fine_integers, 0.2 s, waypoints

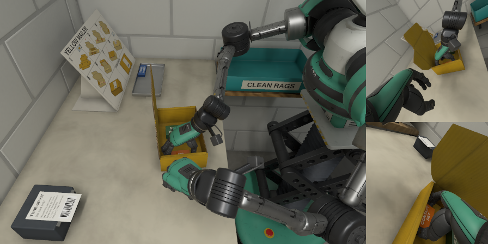R 513 116 18, 0 -1 -100, 99 17 0, 59, tips 15 10 124, 24 84 125, 7 84 125, -10 43 56, -22 42 51. L 494 308 141, 8 -12 -99, -61 78 -14, 32, tips 15 -23 125, 24 -70 126, 6 -70 125, -10 -40 66, -21 -39 60. Base. Camera 493 626 670, 2 -72 -69, -100 -4 2
51296,11603,1825,20244,23918,-146,5902,1458,995,12437,2395,8389,12533,659,8405,12538,-984,4300,5617,-2174,4183,5105,49358,30755,14148,-10047,29327,-2122,3201,1488,-2283,12462,2382,-6966,12565,623,-7002,12528,-962,-4042,6594,-2141,-3938,5969,0,0,0

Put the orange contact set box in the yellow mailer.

51271,11632,1851,20247,23909,-124,4441,1437,1897,12335,2395,7988,12532,659,7907,12438,-1001,4285,5592,-2124,4137,5134,49351,30744,14149,-10046,29328,-2123,3172,1498,-2274,12462,2337,-7041,12558,621,-7007,12524,-966,-4049,6546,-2134,-3939,5903,-2,-5,1
